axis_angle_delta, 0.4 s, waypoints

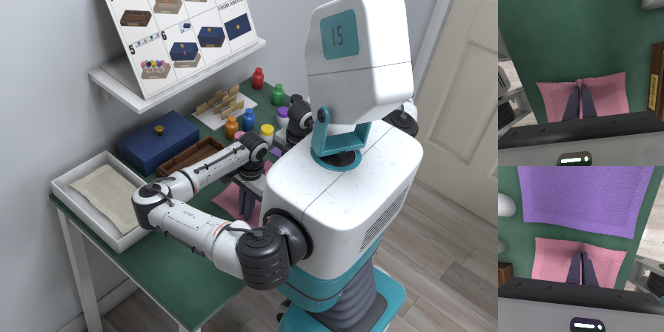R 303 -250 16, 0 0 -100, -100 6 0, 4. L 316 -62 17, 0 -1 -100, 100 -6 0, 7. Base. Camera -265 753 1194, 42 -58 -70, -76 -64 8

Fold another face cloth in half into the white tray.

right position: 0.0 -0.1 -0.1; rotation: -0.74 0.37 -0.56 0.2; gripper: 0.4
left position: -0.1 0.0 -0.2; rotation: 1.00 -0.06 0.00 0.5; gripper: 0.6
base: 0.0 0.0 0.0
